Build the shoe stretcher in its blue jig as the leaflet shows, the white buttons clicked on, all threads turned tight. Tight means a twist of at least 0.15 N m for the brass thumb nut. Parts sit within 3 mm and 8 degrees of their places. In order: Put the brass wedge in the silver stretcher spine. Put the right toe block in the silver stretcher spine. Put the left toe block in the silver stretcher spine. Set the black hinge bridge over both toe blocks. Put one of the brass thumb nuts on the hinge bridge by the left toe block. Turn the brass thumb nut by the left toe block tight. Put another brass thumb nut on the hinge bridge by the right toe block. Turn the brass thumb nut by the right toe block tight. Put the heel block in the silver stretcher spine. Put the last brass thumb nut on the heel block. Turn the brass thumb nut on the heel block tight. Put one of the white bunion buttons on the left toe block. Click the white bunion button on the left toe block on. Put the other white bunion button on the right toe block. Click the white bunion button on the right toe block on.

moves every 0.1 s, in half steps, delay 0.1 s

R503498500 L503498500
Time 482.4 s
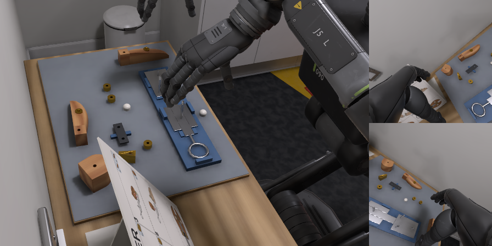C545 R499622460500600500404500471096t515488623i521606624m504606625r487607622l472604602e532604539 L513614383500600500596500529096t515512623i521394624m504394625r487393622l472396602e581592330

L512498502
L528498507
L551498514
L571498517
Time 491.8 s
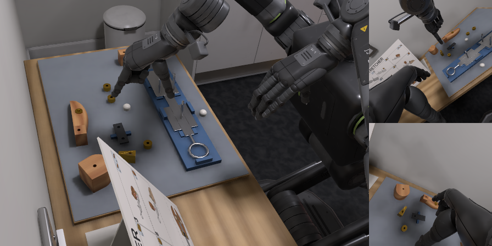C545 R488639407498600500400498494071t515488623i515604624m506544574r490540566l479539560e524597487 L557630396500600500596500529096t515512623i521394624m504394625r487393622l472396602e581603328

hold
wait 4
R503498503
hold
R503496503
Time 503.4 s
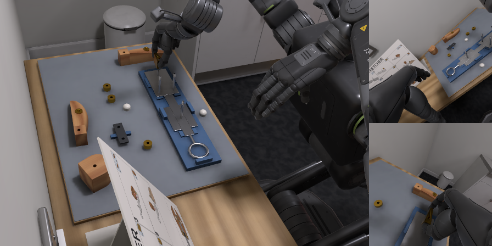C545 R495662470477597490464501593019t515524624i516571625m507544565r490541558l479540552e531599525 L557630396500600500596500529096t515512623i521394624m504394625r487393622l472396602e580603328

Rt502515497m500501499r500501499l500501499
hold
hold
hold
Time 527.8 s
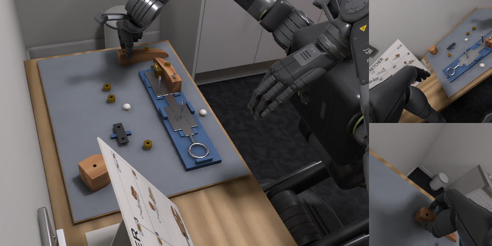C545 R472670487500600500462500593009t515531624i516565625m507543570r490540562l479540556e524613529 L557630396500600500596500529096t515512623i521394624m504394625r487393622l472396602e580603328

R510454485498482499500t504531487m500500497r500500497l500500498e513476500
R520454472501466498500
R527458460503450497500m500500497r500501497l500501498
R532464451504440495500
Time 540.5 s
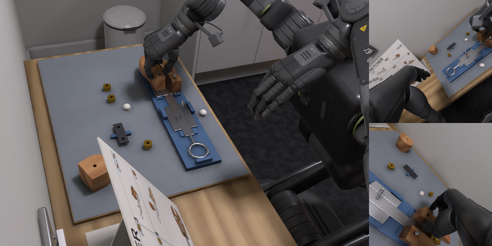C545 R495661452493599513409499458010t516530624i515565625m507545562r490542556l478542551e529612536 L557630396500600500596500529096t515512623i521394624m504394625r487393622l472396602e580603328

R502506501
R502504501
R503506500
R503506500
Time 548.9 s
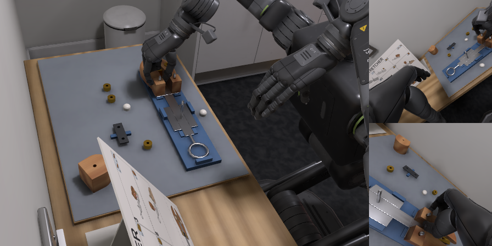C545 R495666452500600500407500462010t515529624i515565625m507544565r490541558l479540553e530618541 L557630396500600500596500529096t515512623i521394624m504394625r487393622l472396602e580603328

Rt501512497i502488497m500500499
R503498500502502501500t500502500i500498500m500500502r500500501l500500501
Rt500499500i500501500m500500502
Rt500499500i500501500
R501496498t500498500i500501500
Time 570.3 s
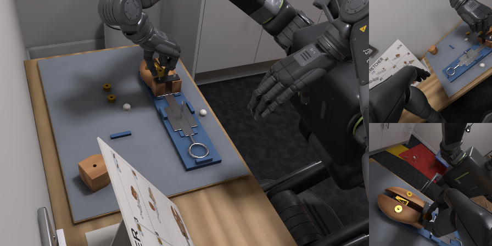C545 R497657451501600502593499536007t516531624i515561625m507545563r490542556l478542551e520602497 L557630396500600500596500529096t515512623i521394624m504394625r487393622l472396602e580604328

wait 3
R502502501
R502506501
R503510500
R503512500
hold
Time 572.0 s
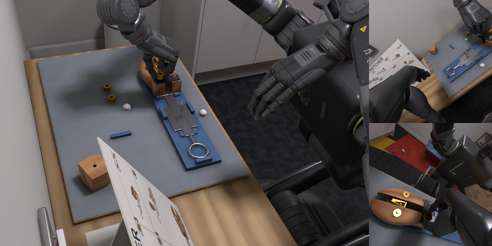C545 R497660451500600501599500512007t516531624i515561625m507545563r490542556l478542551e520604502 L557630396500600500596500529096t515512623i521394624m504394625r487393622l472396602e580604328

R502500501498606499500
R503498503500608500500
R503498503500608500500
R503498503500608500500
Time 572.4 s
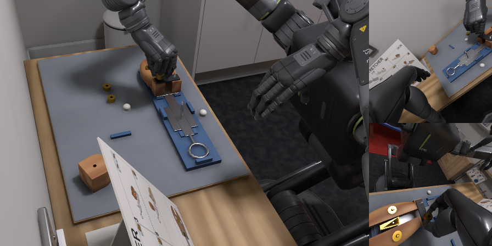C545 R497660451501600501585499447007t515531624i515561625m507545563r490542556l478542551e523604517 L557630396500600500596500529096t515512623i521394624m504394625r487393622l472396602e580604328

R502498501500608500500
R502498501499608502500
R503498503499608502500
R503498503500608503500
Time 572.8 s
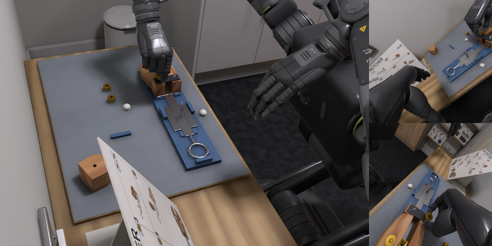C545 R497660451502600501530500405007t514531624i515561625m507545563r490542556l478542551e533602532 L557630396500600500596500529096t515512623i521394624m504394625r487393622l472396602e580604328

R504498501502610501500
R504500501503604503500
R503500500499588502500
R501498498499554502500
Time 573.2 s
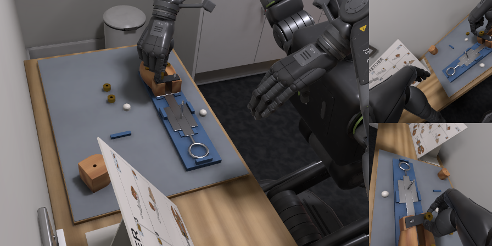C545 R497660451502600500461501408007t514532624i515562625m507545563r490542556l478542551e546593536 L557630396500600500596500529096t515512623i521394624m504394625r487393622l472396602e580604328

hold
R503498500502504501500
hold
hold
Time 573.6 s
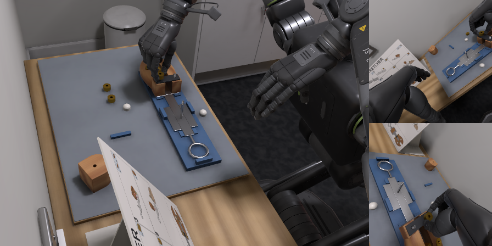C545 R497660451501600499440500420007t514532624i515561625m507545563r490542556l478542551e548591536 L557630396500600500596500529096t515512623i521394624m504394625r487393622l472396602e580604328

hold
Rt502505499i501494499e492512506
R503498500500498500500t500499500i500499500
R503492500500482500500i500501500e473548527
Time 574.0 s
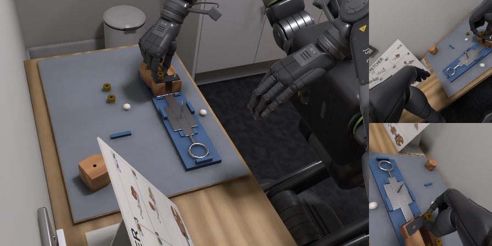C545 R497660451501600499441500420007t514531624i515562626m507545563r490542556l478542551e548591537 L557630396500600500596500529096t515512623i521394624m504394625r487393622l472396602e580604328

R503488500502462501500t500499500i500501500e456574534
R501484498502434501500t500498500i500502500e437604536
R500484500502414501500t500497500i500503500e433600515
R500488503500394500500t500498500e434580489
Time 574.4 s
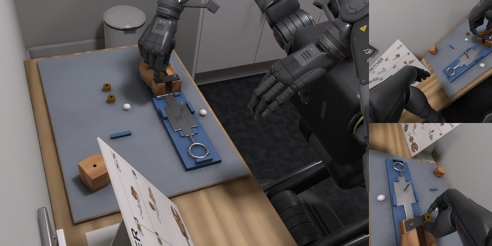C545 R497658450501600500466500406011t514529624i515564626m507545563r490542556l478542551e540603542 L557630396500600500596500529096t515512623i521394624m504394625r487393622l472396602e580604328

R502494501500384500500t501499500m500499505r500500503l501498502e434554461
R503496497499374502500m500499506r500499504l501497503
R504498495499370502500m500499507r500500505l500498505e431522417
R503500497500368500500m500500503r500500504
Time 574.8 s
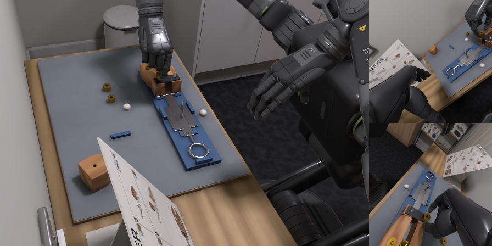C545 R497657451500600500540500408013t515527624i515566626m507543568r490541560l479539554e528616537 L557630396500600500596500529096t515512623i521394624m504394625r487393622l472396602e580604328

R503502497500370500500m500500502r500500503e443504393
R503506497502372501500m500500502r500500502l501500502
R503508497502380501500r500500502e465496398
R504508498503398500500m500500502l501500502e475496414
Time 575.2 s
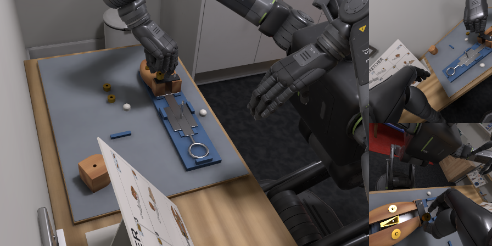C545 R496658451499600499595500468013t515527624i515566626m507543571r490542563l478539557e517618519 L557630396500600500596500529096t515512623i521394624m504394625r487393622l472396602e580604328

R503508500503424500500m500500502l500500502e486494439
R503506500503456500500r500499501
Rm499501502
R502500501502496501500r500499501
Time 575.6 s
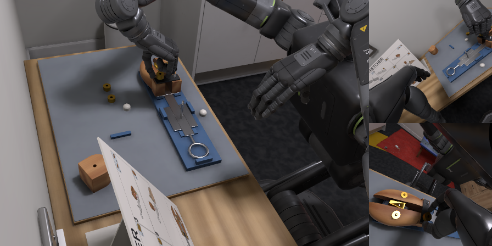C545 R497659450501600499599499512013t515527624i515566626m507543573r490541565l478539559e514617507 L557630396500600500596500529096t515512623i521394624m504394625r487393622l472396602e580603328

Rm500500501
hold
Rt500505500i500494500
R500498500
Ri500494500
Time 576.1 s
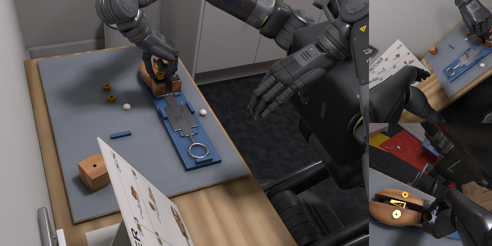C545 R497659451500600500599500513011t515528624i515565626m506543575r490540566l478539560e514617506 L557630396500600500596500529096t515512623i521394624m504394625r487393622l472396602e580603328

Rt500501500i500496499
R502498501500508500500t500505498i501492497m500500498r500500499l501500499
R502498501500524500500t501509497i502488496m500500497r500500497l501500497
R502498501500548500500t501511497i502487496m500500497
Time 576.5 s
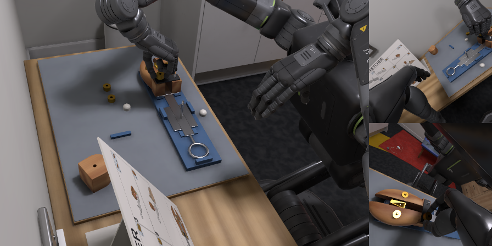C545 R497659451500600500599500512007t515531624i515562626m506543574r490540565l479539559e514617506 L557630396500600500596500529096t515512623i521394624m504394625r487393622l472396602e580603328

R500498500500572500500m500500497r500500497l501500497
R502498501499592502500m500500497r500500497
R502496501499604502500m500500497l501501498
R502496501500608500500m500500497r500500497l500500498
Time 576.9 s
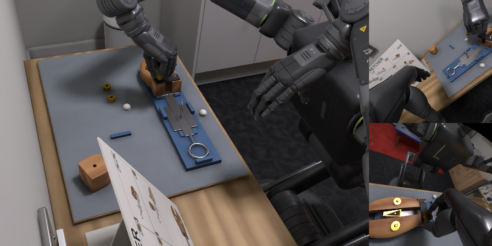C545 R496660451500600500596500471006t515532624i515562626m507544570r490540561l479539556e516619515 L557630396500600500596500529096t515512623i521394624m504394625r487393622l472396602e580603328

R502496501500610500500
R502498501500610500500t502510497m500500497r500501497l500500498
R502496501499612502500
R502496501499612502500m500500497r500501498l500501498
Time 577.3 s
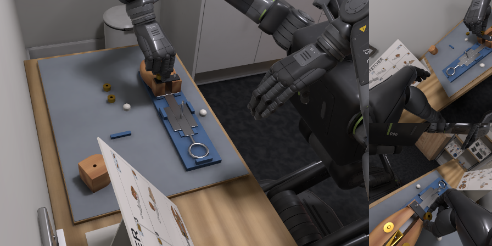C545 R496660451500600501554501416006t515531624i515562626m507544567r490540558l479539553e523619532 L557630396500600500596500529096t515512623i521394624m504394625r487393622l472396602e580604328

R502496501500610500500
R503496500500610500500
R503496500499610502500m500501498r500501499l500501499
R503496500500610503500
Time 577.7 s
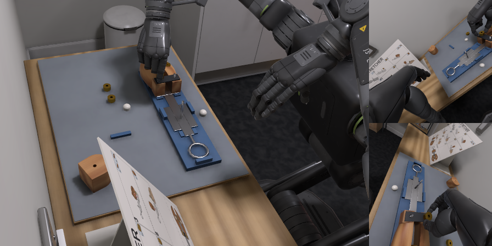C545 R496660451501600502485502401006t515532624i515562626m507544564r490541557l478540551e532617543 L557630396500600500596500529096t515512623i521394624m504394625r487393622l472396602e580604328

R503496500499610502500
R504496498502610501500
R504496498502612501500
R504496498502612501500
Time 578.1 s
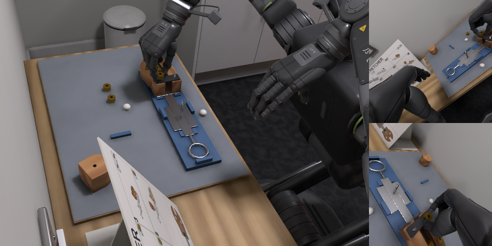C545 R496660451502600501425502434007t515532624i515562626m507545562r490542556l478541551e537608542 L557630396500600500596500529096t515512623i521394624m504394625r487393622l472396602e580604328

R503496500500610503500
R501496498500610503500
R501496498502612501500
R503496497500612500500
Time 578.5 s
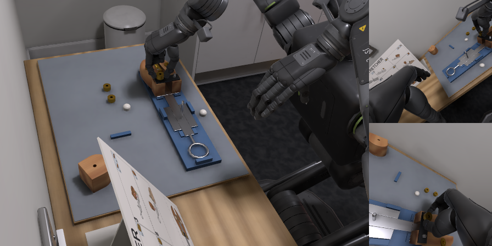C545 R496660451502600499400502500007t515531624i515561626m507545562r490542556l478541551e535596528 L557630396500600500596500529096t515512623i521394624m504394625r487393622l472396602e580604328

R504496498500610500500
R504496498502610501500
R503496500502608501500
R503496497503602500500
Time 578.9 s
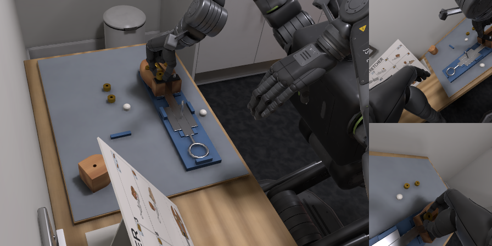C545 R496660451501600498424502565007t514531624i515561626m507545562r490542556l478541551e532589509 L557630396500600500596500529096t515512623i521394624m504394625r487393622l472396602e580604328

R503496497500588500500
R503496500500570500500
R503496500500548500500
hold
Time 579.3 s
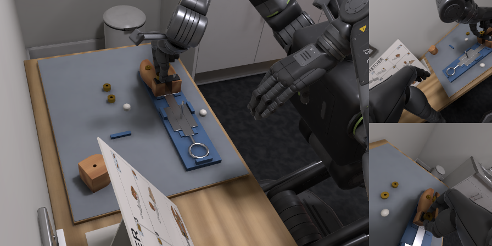C545 R496660451499600498473502596007t514531624i515561626m507545562r490542556l478541551e530590497 L557630396500600500596500529096t515512623i521394624m504394625r487393622l472396602e580603328

hold
R503496500500502500500
hold
hold
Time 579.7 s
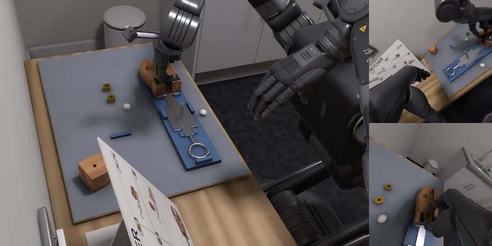C545 R497660451499600499484501599007t515531624i515561626m507545562r490542556l478541551e529590495 L557630396500600500596500529096t515512623i521394624m504394625r487393622l472396602e580603328

Rt502508498i502490497r499501500
R501496498500498500500t501503499i501496499r500501500
R501490498500482500500t500499500i500501500r500499500
R501486498500462500500r500499500
R502482501500436500500t500498500i500501500e516488537
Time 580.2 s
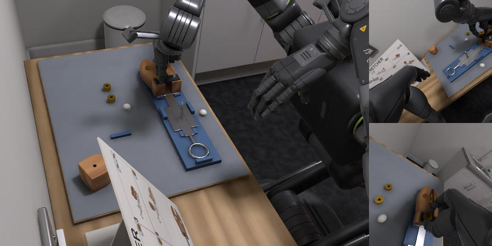C545 R497659451500600499481501598008t515531624i516563626m507545562r490542556l478541551e529590496 L557630396500600500596500529096t515512623i521394624m504394625r487393622l472396602e580603328

R502484501500418500500t500497500i500501499e518490554
R502488501499398502500t500497500i500502499e517500576
R502494501500384500500i499503500m500499502r500500502l500499501e499534602
R500498503500378500500m500499506r500500504l501498505
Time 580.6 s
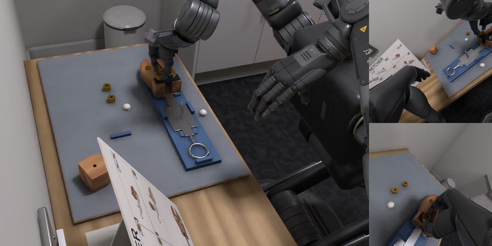C545 R496657450500600498436501577012t515528624i516565625m507545562r490542556l478541551e532589505 L557630396500600500596500529096t515512623i521394624m504394625r487393622l472396602e580603328

R500500503500378500500i500501500m499500507r500497504
R502498501499376502500m499500507r500499506
R503498500499376502500m500500505l500500502e515574611
R502496501499380502500m500499504r500501503l500500502
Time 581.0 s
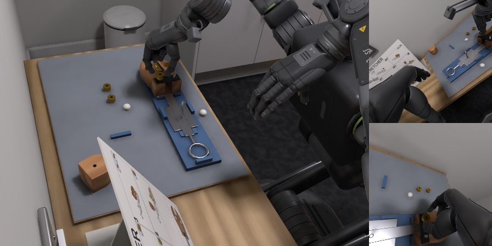C545 R496657450502600499400502508013t515527624i515567625m506544570r490540561l479539555e532600527 L557630396500600500596500529096t515512623i521394624m504394625r487393622l472396602e580604328

R502498501500384500500m500500502r500500502
R502498501500388500500m500500502r500500502l500500502e507566555
R500498500498390499500
R501498498498390499500l500500502e476576514
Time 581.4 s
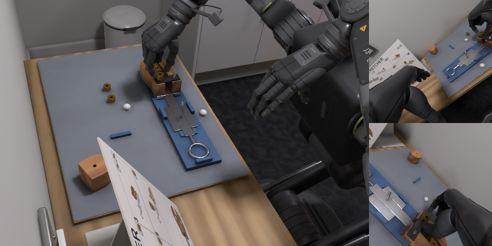C545 R497657451501600501423502436013t515527624i515567625m506543573r490540565l478539558e534613542 L557630396500600500596500529096t515512623i521394624m504394625r487393622l472396602e580604328

R501500498498386499500e455590494
R500500500498382499500
R500498500498378499500
R504496498500374500500
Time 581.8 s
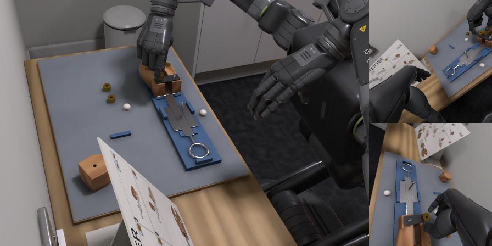C545 R496657451501600501485502401013t515527624i515567625m506543574r490540566l478539560e528627542 L556630396500600500596500529096t515512623i521394624m504394625r487393622l472396602e580604328

R505498497500372500500e442512416
R505500497500374500500
R504502498501374498500e450494397
R504504498503382500500
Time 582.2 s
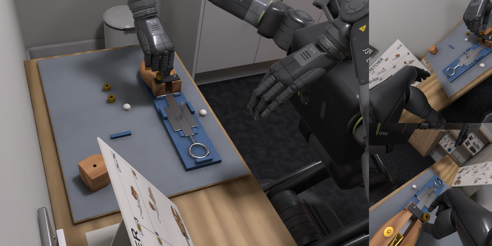C545 R496657451500600501562501421013t515527624i515567625m506543574r490540566l478539560e518630528 L557630396500600500596500529096t515512623i521394624m504394625r487393622l472396602e580604328

R503504500502394501500e468488409
R503506500502408501500e483470426
R503508500502420501500e499440442
R503506500502434501500e509422451
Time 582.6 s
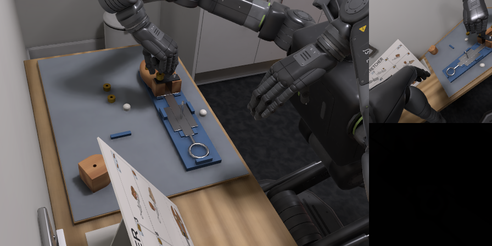C545 R496658450499600500598501480013t515527624i515567625m506543574r490540566l478539560e512628513 L557630396500600500596500529096t515512623i521394624m504394625r487393622l472396602e580604328

R503504500502456501500e511438465
R502500501502478501500
hold
hold
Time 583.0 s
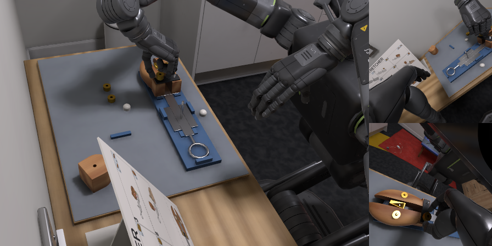C545 R497659450499600501599501512013t515527624i515567625m506543574r490540566l478539560e514617506 L557630396500600500596500529096t515512623i521394624m504394625r487393622l472396602e580603328

hold
R503498500t500502500i500497500
R503498500500502500500t500503500i500495500
hold
